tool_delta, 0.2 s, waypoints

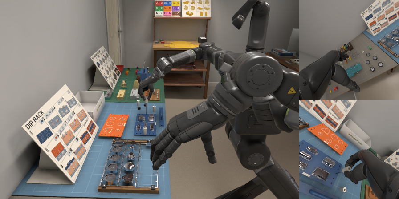R -20 562 1259, 0 100 0, -100 0 3, 9, tips 15 33 124, 24 56 125, 6 58 125, -11 43 56, -22 42 51. L 75 316 395, 0 100 0, 100 0 -3, 96, tips 15 12 123, 21 -106 124, 4 -106 125, -13 -107 122, -28 -104 102. Base. Camera 687, 0 42 91, 100 0 0

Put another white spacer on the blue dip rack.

R500500523500500500491t501513496i499496498m499492497r500500500l501500500 L500500500500500500500 B500500500
